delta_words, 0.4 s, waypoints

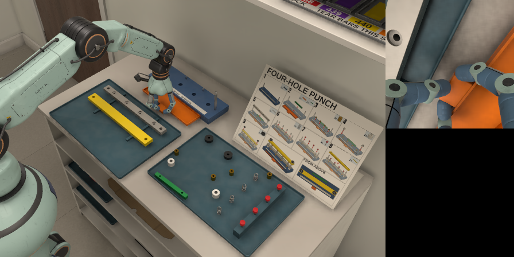R -131 1105 1155, -8 99 -8, 74 12 66, 23, tips 0 -7 138, 23 3 144, -27 7 145. Base. Camera 1125, 0 73 69, 100 0 0

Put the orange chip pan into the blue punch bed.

R right 7 up 1 away 7 tipaway 0 close 15t500502499i473495487m528491487 B500500500
